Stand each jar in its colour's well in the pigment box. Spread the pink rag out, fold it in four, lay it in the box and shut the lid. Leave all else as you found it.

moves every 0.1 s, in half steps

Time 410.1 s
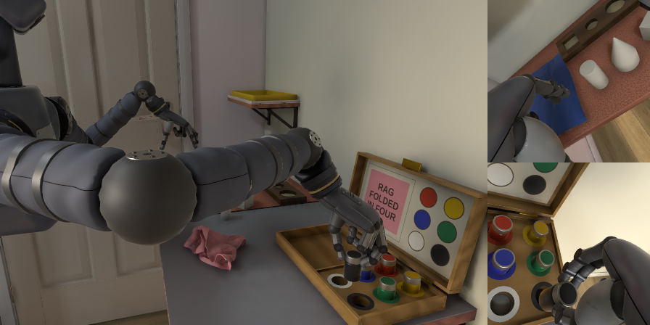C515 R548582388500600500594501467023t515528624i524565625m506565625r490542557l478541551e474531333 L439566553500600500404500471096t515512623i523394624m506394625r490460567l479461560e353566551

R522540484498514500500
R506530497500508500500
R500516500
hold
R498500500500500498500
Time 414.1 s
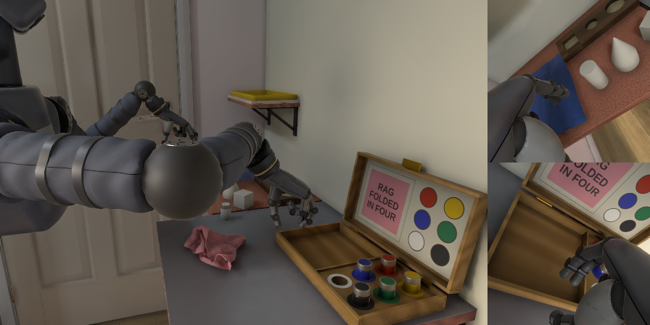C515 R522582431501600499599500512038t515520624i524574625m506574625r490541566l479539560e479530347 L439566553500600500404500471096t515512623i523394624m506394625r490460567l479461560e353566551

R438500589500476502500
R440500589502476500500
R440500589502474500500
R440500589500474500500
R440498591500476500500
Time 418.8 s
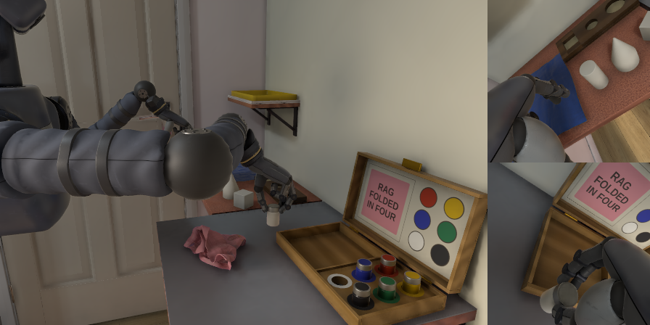C515 R517580442500600501600500509022t515528624i524564625m506565625r490543556l478542551e482529360 L439566553500600500404500471096t515512623i523394624m506394625r490460567l479461560e353566551

R564500413498526500500
R564500411498526500500
R566500411500528500500
R564498411500528498500
R564500411500528498500
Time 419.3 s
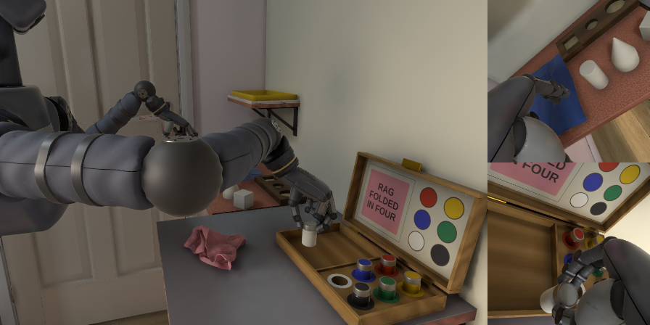C515 R535580417500600500599500483022t515528624i524564625m506565625r490543556l478542551e479529347 L439566553500600500404500471096t515512623i523394624m506394625r490460567l479461560e353566551

R564502413500528500500
R555518425498528500500
R541534441498526500500
R523540468500520500500
R507532491500512498500
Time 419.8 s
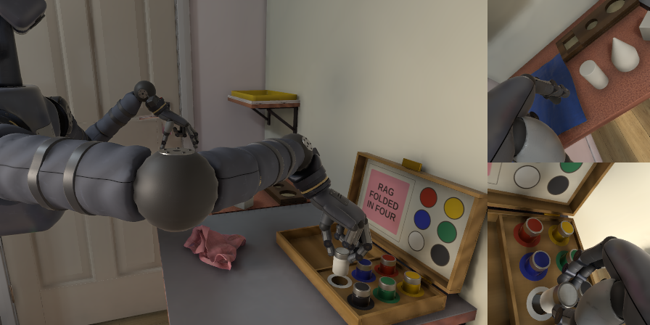C515 R546586402499600500593501462022t515528624i524564625m506565625r490543556l478542551e478532343 L439566553500600500404500471096t515512623i523394624m506394625r490460567l479461560e353566551

R500518500
hold
hold
R500508502
R500516504
R498522504
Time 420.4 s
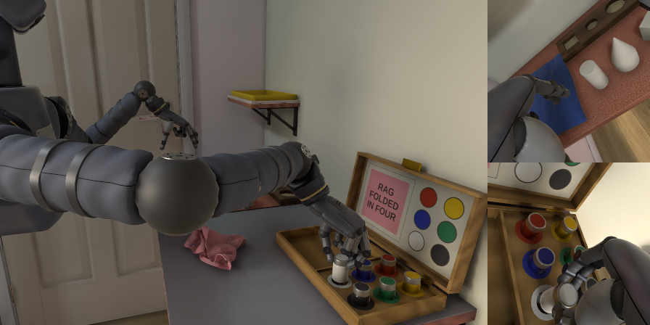C515 R546590402500600500592500460022t515528624i524564625m506565625r490543556l478542551e478534344 L439566553500600500404500471096t515512623i523394624m506394625r490460567l479461560e353566551

R498522502t500517495
R500522500
R500518500
R500510500
hold
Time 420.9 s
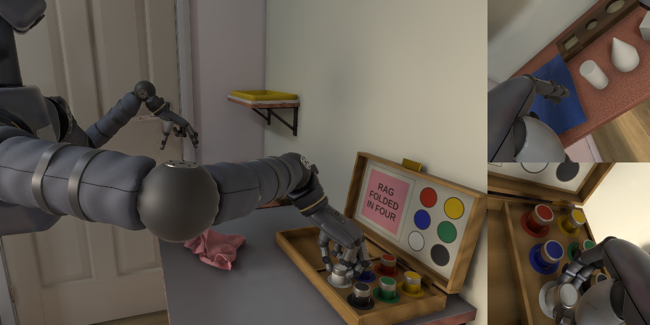C515 R546595402500600500592500460022t514528624i524564625m506565625r490543556l478542551e478536345 L439566553500600500404500471096t515512623i523394624m506394625r490460567l479461560e353566551

hold
R498500500t501513497i499494499m500493498 Lt500499500m500501500
Rt500504499i500498499m500498499
Rt500499500i500501500m500501500
Rt500498500i500502500m500502500
Rt500497500i500503500m500503500
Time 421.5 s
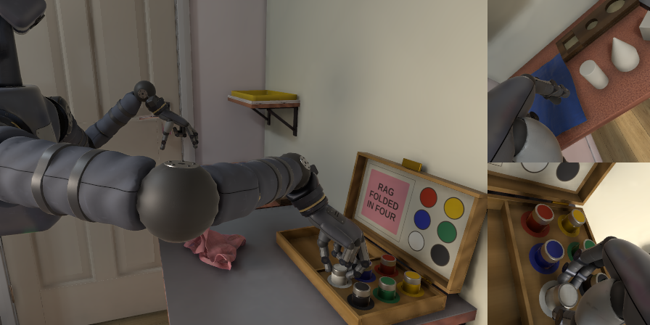C515 R546595402500600500592500460026t514525624i524565625m506567626r490543556l478542551e478536345 L439566553500600500404500471096t515511623i523394624m506395625r490460567l479461560e353566551

Rt500496500i500504500m500504500
Rt501494500i500507500m500506500r500498504l500498503
Rt501496500r500499504l501497505
Rr500498507l501497505
Rl501499505
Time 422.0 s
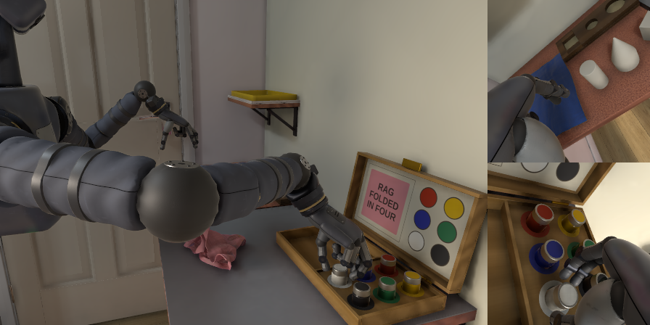C515 R546595402500600500592500460038t514520624i524573625m506573626r490541560l479539555e478536345 L439566553500600500404500471096t515511623i523394624m506395625r490460567l479461560e353566551

Rt501500500r500500504
Ri500501500r500500502l500500503
R500498500r500500502 L500500498t500491501i501507501m500504500
R500486500 L505502488500504498500t500483501i501515501m500512500
R500468500m500499500r500500501 L510504475500510496500t500484501i500514501m500512500
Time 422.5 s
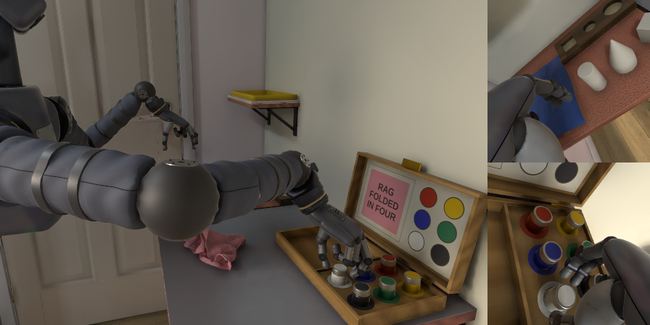C515 R546593402500600500592500460039t515520624i524574625m506574626r490541565l478539559e478536345 L440566551501600500404501473080t515499624i524406626m506402625r490460567l479461560e353567550

R494446499500494498500t500505500i499497500m500497499 L520506452499518494500t500487500i500511500m500512500
R488434499501488494500t500501500i500498500m500499500r500500501 L530510430497524492500t500486500i500511500m500512500
R478446498501478490500t500506499i499497499m500497499r499500500 L538512415497530490500t500486500i500511500m500512500
R472468500501472488500t500499500i500501500m500501500 L540512409497532490500t500488500i500511500m500512500
R470482499501468486500i500501500 L540512409497532488500t500497500i500511500m500512500
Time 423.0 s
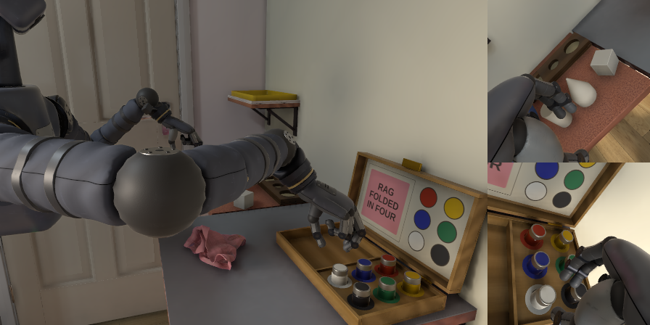C515 R541580403509600501597492478033t515524624i523572625m506571625r490540566l478539559e475530337 L449569530509600497400509499043t515480624i524423626m506421625r490460567l479461560e358569550

R468488499501468486500t500497501 L540512409497532488500t500499500i500505500m500505500
R468490499501468486500r501500501 L540512411497532488500t500498500i500504500m500505500e545530488
R468490501501468486500 L540514411497532488500m501503500e552534482
R468490499501468486500 L542516411497532488500t500497499i500504499m500503499e552534478
R468488499501468486500 L542518413495532488500t501485497i499509498m500508498r500500498l500500498e553534473
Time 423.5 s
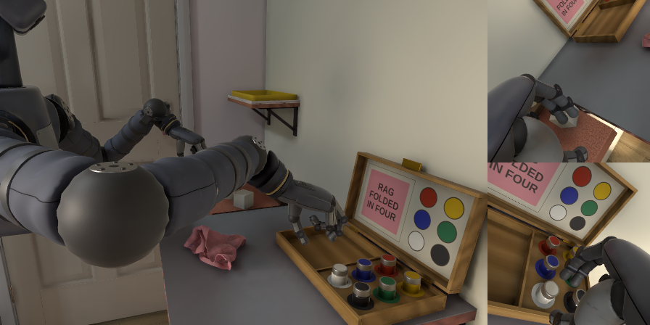C515 R533577403521597507597478508037t515521624i524572625m506573625r490540566l478539559e468531323 L461573505517598490406520529033t515477624i524430625m506428625r490460566l479461560e370577546

R468490499501466486500 L542524415495532488500t500496499i500503499m500502499r500499499l500500499
R468490499501466486500 L543530419497532488500t501489498i499504499m500505499r500499498l500500498
R468490499503468486500 L545536422497532490500t499508502i500495501m500496501r500500501l500500501
R470488499503468486500 L547540424497532490500
R472490498501470486500 L544542430497530488500
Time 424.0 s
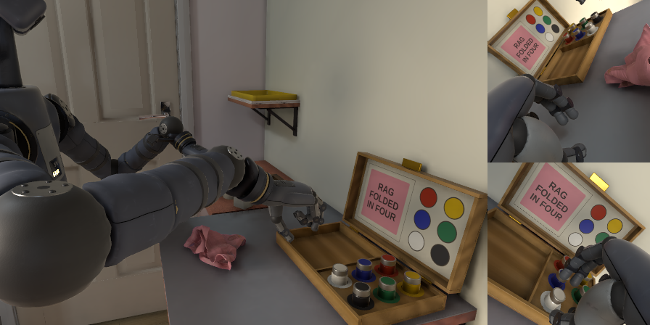C515 R525574403530594515588466534037t515521624i524572625m506573625r490540566l478539559e459532312 L472581484522596482420529553029t515474624i523431625m506430625r490460566l479461559e384586537

R474492498501472488500 L539540439497528490500
R480494498501480490500 L530528456499520492500
R488496499501488494500 L518516474499512494500
R494498501500494498500 L507508489
hold
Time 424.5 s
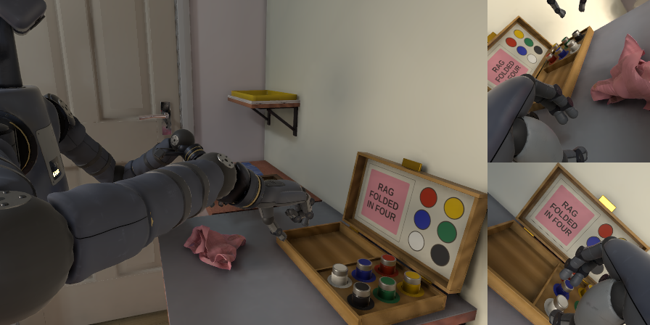C515 R521573403535591521578459548037t515521624i524572625m506573625r490540566l478539559e453532307 L479588473525594477432534564034t514478625i523429625m506428625r490460566l479461560e389590531

hold
L500500500
hold
R498500500502500502500
R494502503505500507500
R487502509511502511500
R480504516517502518500
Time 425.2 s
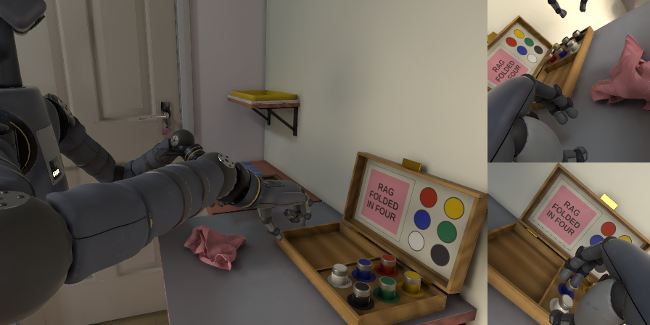C515 R519573404531592525580461546037t515521624i524572625m506573625r490540566l478539559e453532307 L479588473525594477432534564034t514478625i523429625m506428625r490460566l479461560e389590531

R474504522524504524500e500498500
R468502525530504529500e498494498
R461500529533506535500
R455496534538508544500
R453490536542510550500
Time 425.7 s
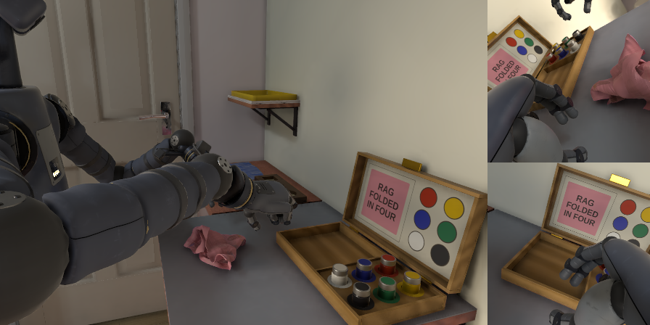C515 R509573413505586551592476532037t515521624i524572625m506573625r490540566l478539559e452532306 L479588473525594477432534564034t514478625i523429625m506428625r490460566l479461560e389590531

R450484538545512556500e498498498
R449476538549514563500e496496496
R449468538552518569500e496496496
R453462536554520575500
R459454533553520579500
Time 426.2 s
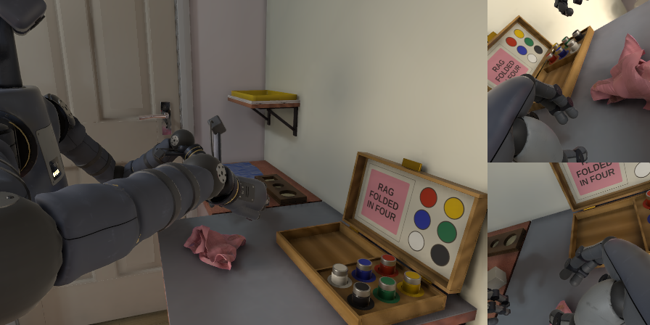C515 R495566424476551583597518517037t515521624i524572625m506573625r490540566l478539559e451532306 L479588473525594477431534564034t514478625i523429625m506428625r490460566l479461560e389590531

R465448527555522585500
R474444522556524591500e495498493
R484444517554526597500e496496496
R495446510553526601500e496502498
R504450502553526605500e494502495
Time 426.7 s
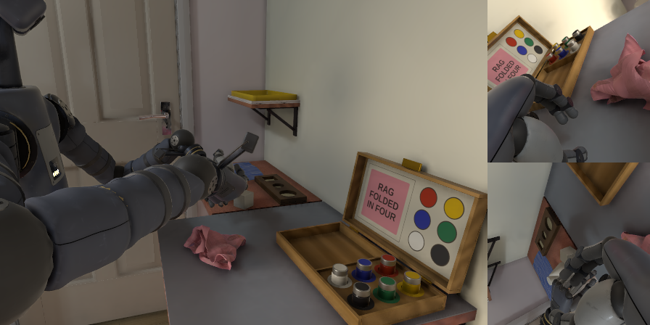C515 R488548430485480597557579525037t515521624i524572625m506573625r490540566l478539559e450532304 L479588473525594477431534564034t514478625i523429625m506428625r490460566l479461560e389590531

R514458497553526607500
R521468492551528609500
R525480486550528611500
R528492482550526611500
R528506480548526611500
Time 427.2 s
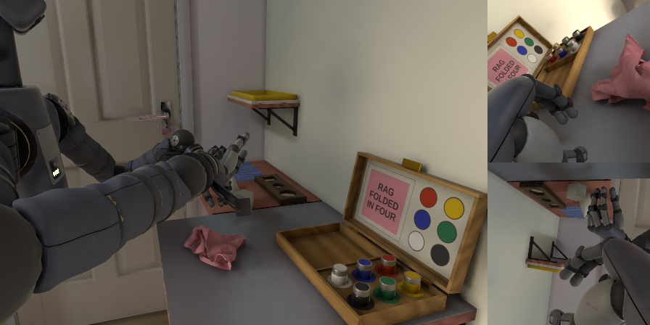C515 R496538427551453572480575563037t515521624i524572625m506573625r490540566l478539559e448533303 L479588473525594477431534564034t514478625i523429625m506428625r490460566l479461560e389590530

R526516478547526609500
R520526480545528606500
R514536479541528602500
R508540479540528598500
R502544478538528596500
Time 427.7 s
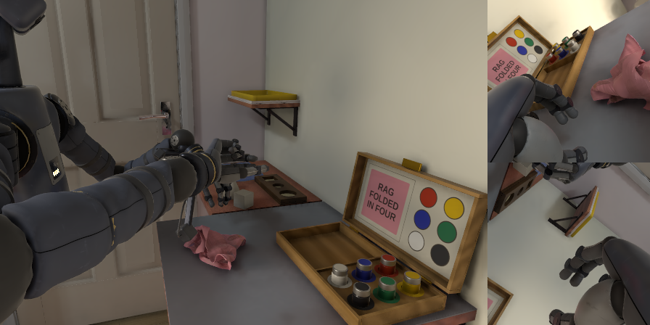C515 R504548419592512538462495592037t515521624i524572625m506573625r490540566l478539559e447533302 L479588473525594477431534564034t514478625i523429625m506428625r490460566l479461560e389590530

R494548481536528590500
R487548485533528585500
R483544486529528579500
R479540486526528573500
R477540488522526566500e498494498
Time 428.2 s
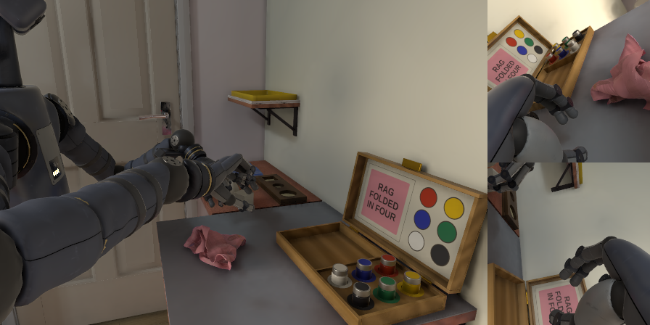C515 R499563414567568529510453588037t515521624i524572625m506573625r490540566l478539559e446534301 L479588473525594477431534564034t514478625i523429625m506428625r490460566l479461560e389590530

R477534490519524558500
R477528492516522552500
R476526494512520545500
R480522494509518537500
R484516495507514531500
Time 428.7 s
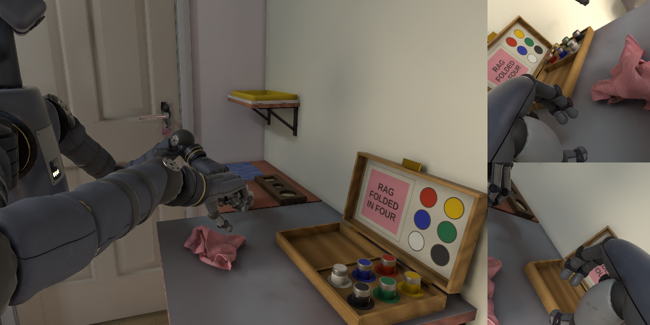C515 R492572412536588530550455574037t515521624i524572625m506573625r490540566l478539559e445534301 L479588473525594477432534564034t514478625i523429625m506428625r490460566l479461560e389590531

R486512497506510523500
R490508499503506514500
R494504499501502506500
hold
R500500500500500500500
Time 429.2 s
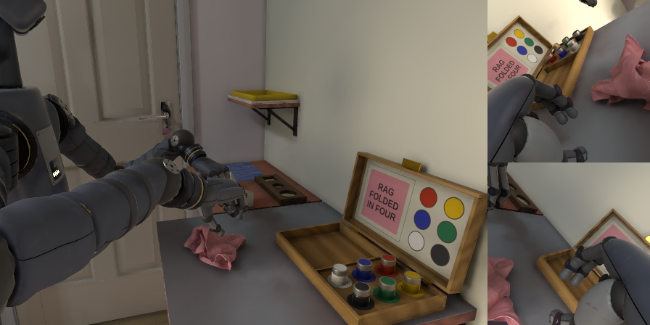C515 R489574412526591531559459570037t515521624i524572625m506573625r490540566l478539559e445534301 L479588473525594477431534564034t514478625i523429625m506428625r490460566l479461560e389590531

hold
hold
R500504496500500498500 L500504498500502496500
R499512492501500494500 L501508494501506490500
R497524488499498488500 L501514490501510484500
R496536482499498484500 L503518486502512476500
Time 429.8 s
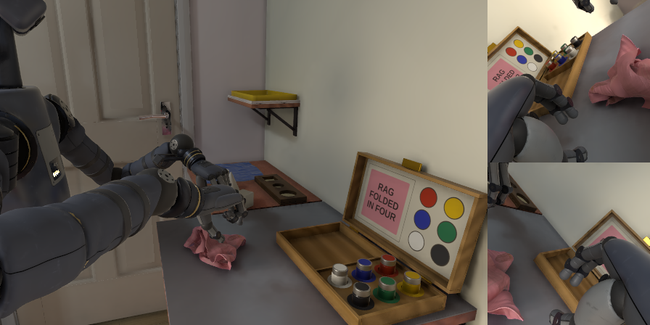C515 R489578410532589531555456570037t515521624i524572625m506573625r490540566l478539559e443535300 L479590472532591476439540568034t514478625i523429625m506428625r490460566l479461560e387592530

R494546475500498482500 L503524484502514472500
R494548475500496480500 L504526482503514470500e470520481
R494546475500496480500 L504524482503514470500e472518481
R496540480502498482500 L503522484502514472500e477514488
R497528486501498486500 L503518488502512480500
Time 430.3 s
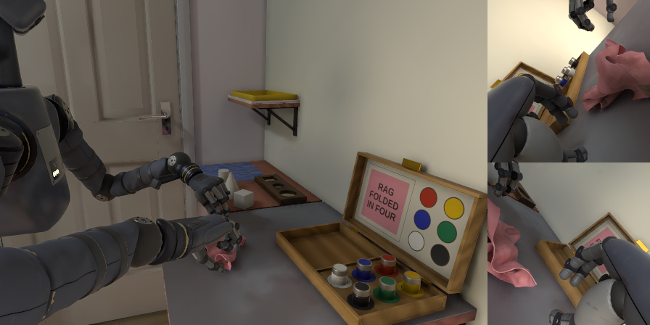C515 R488590403546583532546447571037t515521624i524572625m506573625r490540566l478539559e436538296 L481597467552581472461552576034t514478625i523429625m506428625r490460566l479461560e380596526

R499516492499498492500 L503512494501506488500
R498508496 L500504498501502494500
R498502498500500498500
R500500500
hold
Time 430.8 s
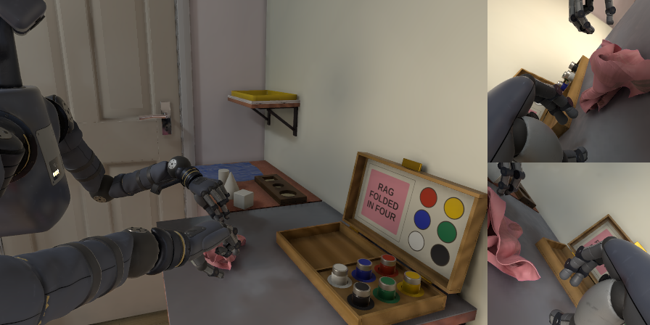C515 R488591403548581533543446572037t515521624i524572625m506573625r490540566l478539559e435538296 L481597467555579471464553577034t514478625i523429625m506428625r490460566l479461560e378597526

Lt501502500i500498500m500498500
R500498502500502502500 L496496496502502504500
R499494506500504504500 L491492491505504508500
R501492514499506508500 L481488486511506515500
R500490518499508512500 L474484482514506521500
